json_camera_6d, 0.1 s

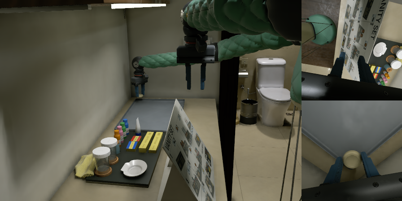R -71 -43 1938, 4 95 32, -68 26 -69, 43. L 140 -47 903, 4 95 30, -98 -2 20, 30. Base. Camera 620, -4 -95 -31
{"right": {"position": [-0.071, -0.043, 1.938], "rotation": [0.734, 0.187, -0.653, -0.678, 0.259, -0.688], "gripper": 0.043}, "left": {"position": [0.140, -0.047, 0.903], "rotation": [-0.198, 0.307, -0.931, -0.979, -0.019, 0.202], "gripper": 0.030}, "base": [0.000, 0.000, 0.000]}

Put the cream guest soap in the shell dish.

{"right": {"position": [-0.059, -0.049, 1.899], "rotation": [0.816, 0.148, -0.558, -0.576, 0.273, -0.770], "gripper": 0.039}, "left": {"position": [0.141, -0.048, 0.902], "rotation": [-0.198, 0.307, -0.931, -0.979, -0.020, 0.202], "gripper": 0.030}, "base": [0.000, 0.000, 0.000]}
